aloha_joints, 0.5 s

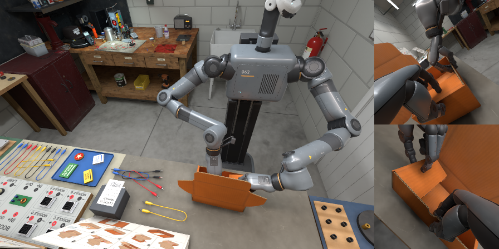R joints 18 58 -47 129 32 -76 59, 455 -161 46, -23 0 -97, 97 11 -23, 0, tips 17 37 123, 24 52 124, 6 49 123, -12 45 119. L joints 43 39 -50 97 95 -52 -48, 527 -35 79, -1 -31 -95, 0 95 -31, 12, tips 17 -26 122, 25 -65 123, 6 -44 73, -13 -40 65. Torso joints 724. Base. Camera 920 -190 831, -70 -15 -70, -16 99 -4
[0.745, 0.675, -0.864, 1.695, 1.659, -0.912, -0.831, 0.12, 0.017, -0.026, 0.122, 0.025, -0.065, 0.123, 0.006, -0.044, 0.073, -0.013, -0.040, 0.065, 0.317, 1.015, -0.818, 2.251, 0.551, -1.327, 1.022, 0.00, 0.017, 0.037, 0.123, 0.024, 0.052, 0.124, 0.006, 0.049, 0.123, -0.012, 0.045, 0.119, 0.724, 0.000, 0.000, 0.000]

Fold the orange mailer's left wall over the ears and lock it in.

[0.826, 0.663, -0.957, 1.692, 1.529, -0.958, -0.683, 0.17, 0.017, -0.027, 0.123, 0.026, -0.071, 0.124, 0.006, -0.044, 0.074, -0.013, -0.040, 0.066, 0.311, 1.008, -0.833, 2.235, 0.551, -1.318, 1.017, 0.00, 0.022, 0.071, 0.105, 0.022, 0.032, 0.114, 0.006, 0.042, 0.120, -0.012, 0.043, 0.118, 0.723, 0.000, 0.000, -0.001]
